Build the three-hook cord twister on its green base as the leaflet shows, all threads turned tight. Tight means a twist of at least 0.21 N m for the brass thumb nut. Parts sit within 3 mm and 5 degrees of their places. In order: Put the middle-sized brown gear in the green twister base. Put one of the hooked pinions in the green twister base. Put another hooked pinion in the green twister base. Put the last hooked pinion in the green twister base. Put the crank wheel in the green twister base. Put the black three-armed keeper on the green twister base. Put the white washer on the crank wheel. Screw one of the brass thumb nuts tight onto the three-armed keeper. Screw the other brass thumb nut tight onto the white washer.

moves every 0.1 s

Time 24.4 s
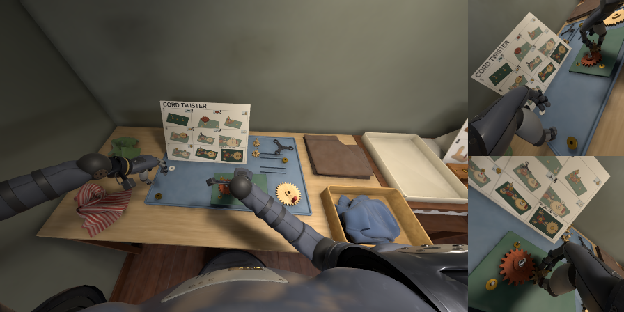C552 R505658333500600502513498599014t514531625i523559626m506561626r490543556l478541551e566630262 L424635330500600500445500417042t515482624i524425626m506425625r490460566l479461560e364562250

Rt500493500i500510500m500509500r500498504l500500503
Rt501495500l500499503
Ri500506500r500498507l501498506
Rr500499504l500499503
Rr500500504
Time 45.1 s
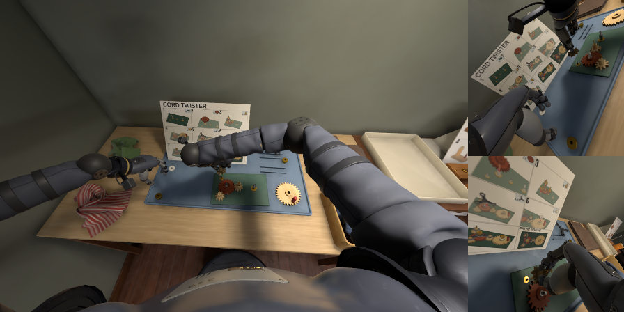C552 R485642345501600501571499571008t515534624i524555625m506559625r490543556l478542551e544571323 L424635330500600500445500417042t515482624i524425626m506425625r490460566l479461560e364562250

R498517500502495500500e497505498
R499518501e496505498
R500518500500499500500
R500518500
R500513500
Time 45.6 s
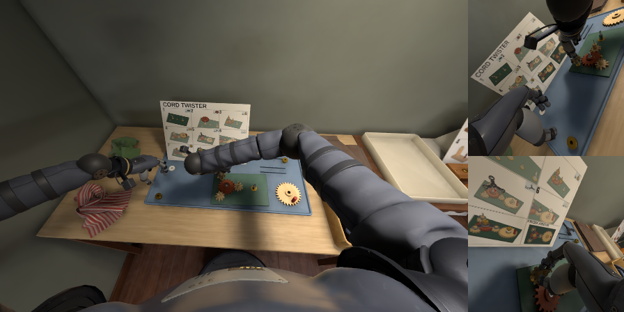C552 R485652346501600502568498573008t515534624i524555625m506559625r490543556l478542551e542575322 L424635330500600500445500417042t515482624i524425626m506425625r490460566l479461560e364562250

R500508500
R500505500
R500504499
R500503499
hold
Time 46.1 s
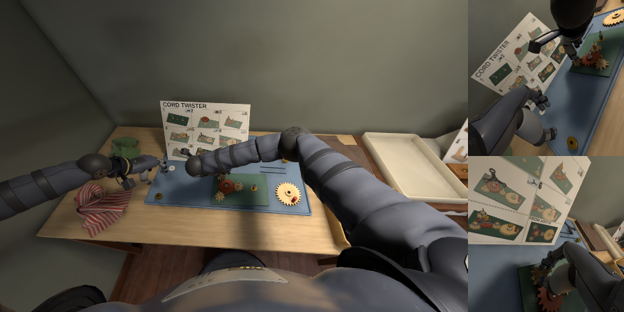C552 R485654345501600502568498573008t515534624i524555625m506559625r490543556l478542551e541577321 L424635330500600500445500417042t515482624i524425626m506425625r490460566l479461560e364562250

hold
hold
R500504500
R500508500
R500508500
R501506500
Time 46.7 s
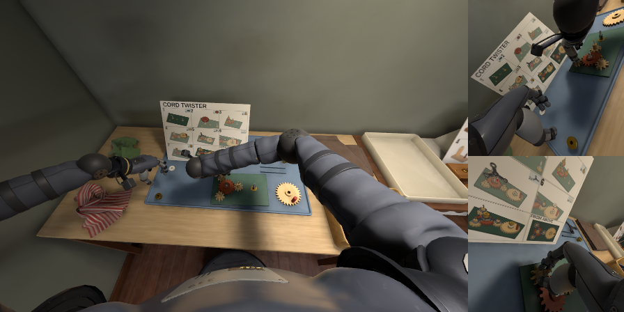C552 R485657346501600502568498573008t515534624i524555625m506559625r490543556l478542551e541579320 L424635330500600500445500417042t515482624i524425626m506425625r490460566l479461560e364562250

R501504500
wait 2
Rt501506499m500496499
Rt500502500i500499500m500499500
Rt500499500i500501500m500501500
Rt500498500i500502500m500502500
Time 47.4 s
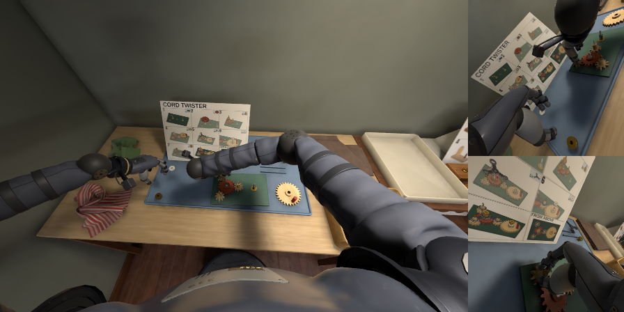C552 R485658346501600502568498573010t515533625i524556626m506559626r490543556l478542551e541579320 L424635330500600500445500417042t515482624i524425626m506425625r490460566l479461560e364562250

Rt500497500i500504500m500503500
Rt500496500i500505500m500504500
Rt500489500i500515500m500511500r500499502l500498503
Rt500488500i500516500m500513500r500498506l501497505
Rr500499504l500499503
